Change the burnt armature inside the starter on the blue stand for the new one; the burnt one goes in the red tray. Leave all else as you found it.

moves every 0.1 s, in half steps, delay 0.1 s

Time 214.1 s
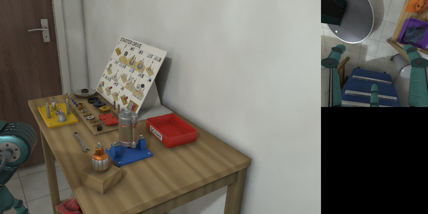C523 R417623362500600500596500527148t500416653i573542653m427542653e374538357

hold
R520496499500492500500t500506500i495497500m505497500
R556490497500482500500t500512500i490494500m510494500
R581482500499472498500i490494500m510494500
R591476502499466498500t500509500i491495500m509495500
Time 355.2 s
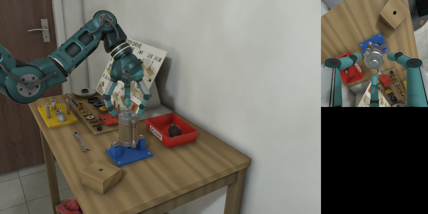C523 R475581449500600500408500540071t500456652i538522652m462522652e418551413

R510496484500466500500t500511500i490494500m510494500
R510498484500466500500t500511500i490494500m510494500
R508500485500464500500t500511500i490494500m510494500
R510498487502464499500t500511500i490494500m510494500
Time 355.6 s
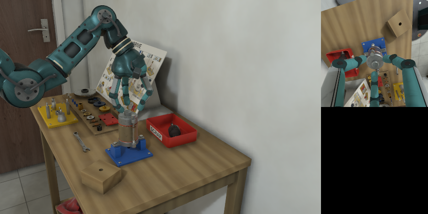C523 R477578446500600499401500517043t500471652i526515652m474515652e418553409

R510496487502466499500t500503499i496498499m504498499
R507498486500470500500t500509496i487493494m512493494
R507500489500476500500t500502500i498499500m502499500
R505500493500484500500t500506498i492495497m508495497
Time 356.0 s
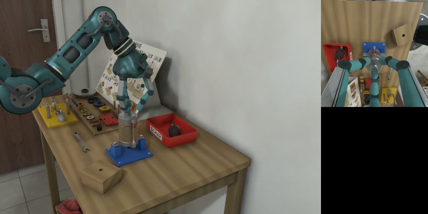C523 R479578443500600500400500492022t500480651i516509651m483510651e418555405

Rt500511496i487492493m513492493
R500500500500498500500t500498501i502501501m498501501
R500500500t500503500i496498499m503498499
Rt500492504i510506505m491505505
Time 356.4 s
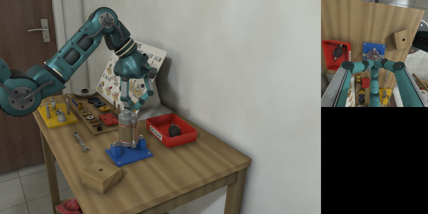C523 R480578442500600500401500484006t500487649i508505648m491505648e419555404

Ri507504503
hold
Rm497502502e496492495
Re492486494
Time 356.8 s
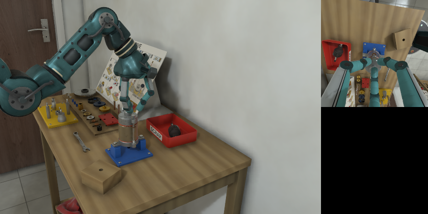C523 R480578442500600500401500484019t500482652i515509652m485509652e419555404

R500502500e489482491
Re489480491
Re488476489
Re488472489
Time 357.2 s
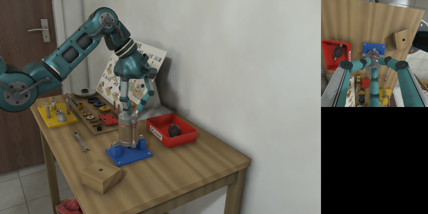C523 R480578442500600500401500484021t500481652i516509652m483510653e417551403

Re488470489
Re488468489
Re488466489
Re488466489
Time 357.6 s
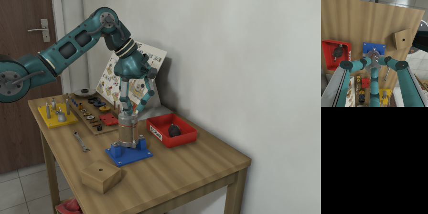C523 R480578442500600500401500484021t500481652i516509652m483510653e415545401

Re489466491
Re491466492
Re491466492
Re492468494
